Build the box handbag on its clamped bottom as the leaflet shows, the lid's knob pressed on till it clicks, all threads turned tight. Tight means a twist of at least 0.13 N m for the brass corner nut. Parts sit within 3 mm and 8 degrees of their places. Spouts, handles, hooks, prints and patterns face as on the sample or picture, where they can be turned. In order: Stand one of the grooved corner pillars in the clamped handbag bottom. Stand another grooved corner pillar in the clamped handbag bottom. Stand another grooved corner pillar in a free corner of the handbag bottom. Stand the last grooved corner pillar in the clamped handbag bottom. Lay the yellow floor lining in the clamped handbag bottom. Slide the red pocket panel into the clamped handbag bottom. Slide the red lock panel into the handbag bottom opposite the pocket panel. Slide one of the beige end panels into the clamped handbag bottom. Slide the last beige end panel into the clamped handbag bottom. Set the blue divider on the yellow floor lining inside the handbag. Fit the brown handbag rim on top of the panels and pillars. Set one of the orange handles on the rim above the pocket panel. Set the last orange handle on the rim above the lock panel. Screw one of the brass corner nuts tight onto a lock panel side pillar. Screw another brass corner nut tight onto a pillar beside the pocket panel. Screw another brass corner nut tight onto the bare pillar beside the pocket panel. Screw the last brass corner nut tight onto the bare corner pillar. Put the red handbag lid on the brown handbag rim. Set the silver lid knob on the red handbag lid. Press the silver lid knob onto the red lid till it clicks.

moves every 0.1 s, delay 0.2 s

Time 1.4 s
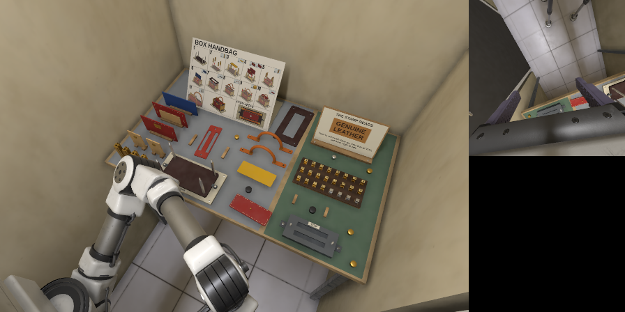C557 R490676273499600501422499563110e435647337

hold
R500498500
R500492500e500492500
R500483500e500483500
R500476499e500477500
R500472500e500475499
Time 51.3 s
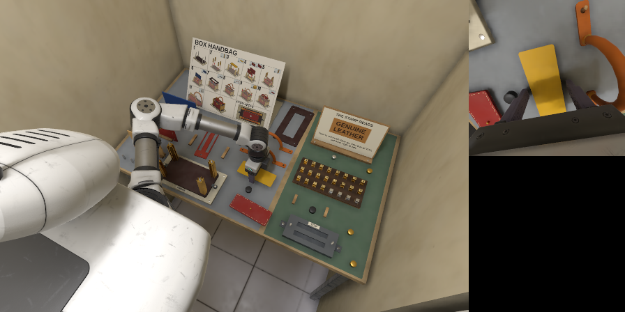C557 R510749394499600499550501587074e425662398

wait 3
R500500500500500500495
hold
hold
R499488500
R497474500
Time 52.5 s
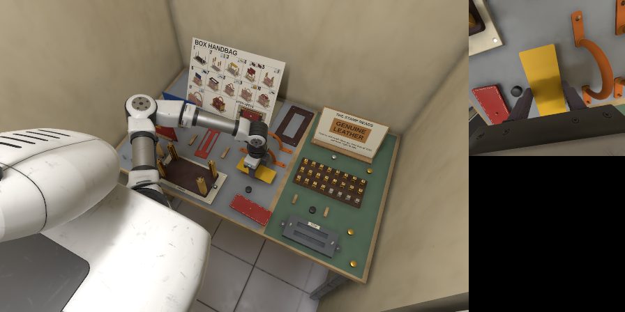C557 R508737394500600500550500587057e419653396

R450456498500499500500
R445461498
R443463497500499501500
R443464497499498501500
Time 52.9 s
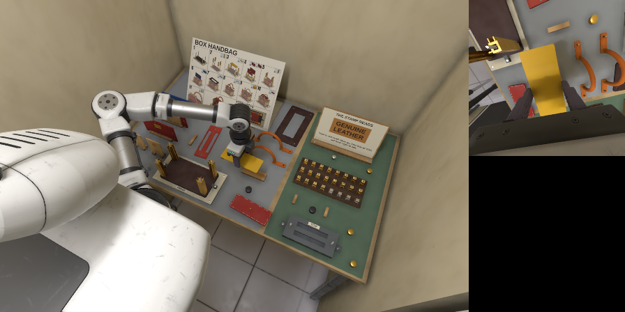C557 R493719394500600500549500587057e404646389

R444464497
R443465498500499500500e455495451
R443470498500499500500e460500451
R446480498500498500500e465505453
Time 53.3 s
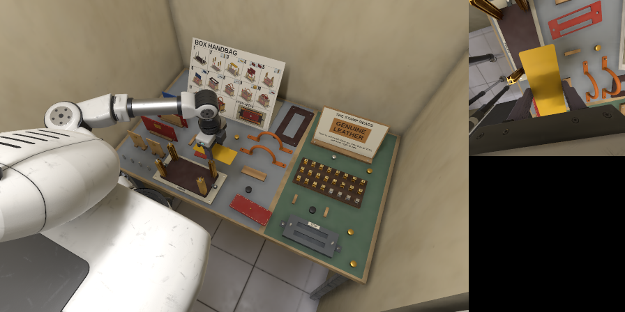C557 R467702393500600500547500588057e378638367

R455501498
R465522499
R479544500
R490559500
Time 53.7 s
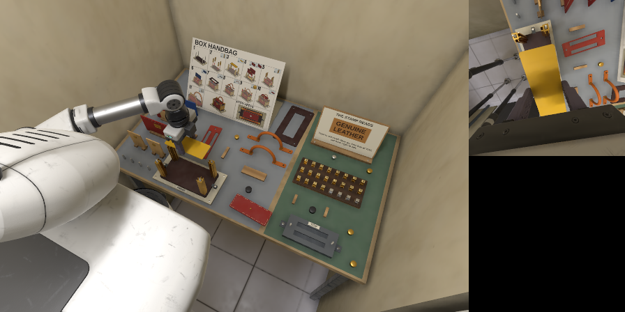C557 R449696392500600500546500589057e368641353

R497566500500500501500e496531507
R499566500
R500561500
R500554500
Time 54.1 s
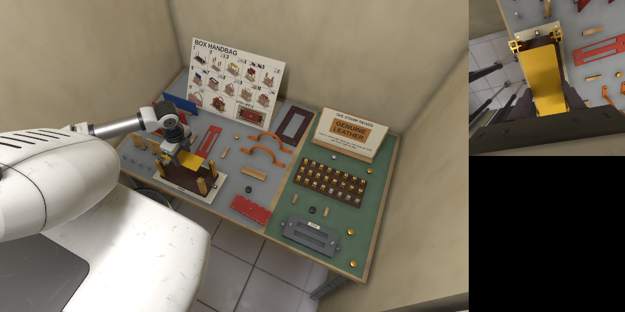C557 R443718392500600500546501589057e364651351

R500540500
R500526501
R500512500
R500504500
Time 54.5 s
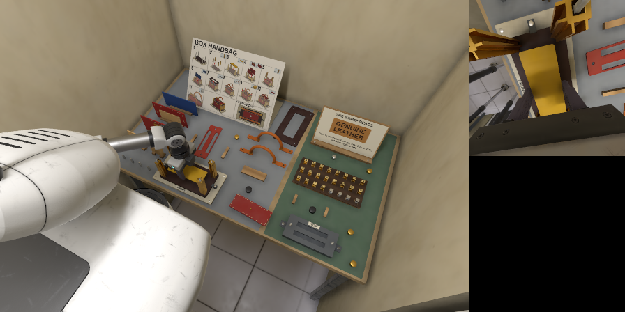C557 R443740392500600500546501589057e364662354

hold
hold
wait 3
R501502499500499500500
R502505499500499499500
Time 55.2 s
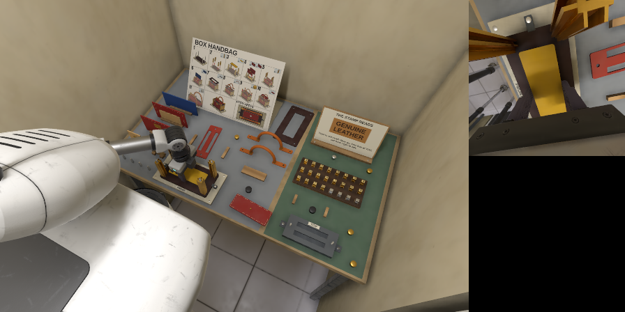C557 R443743392500600500546500589057e364664355

R502507499
R501507500
R500505500
hold
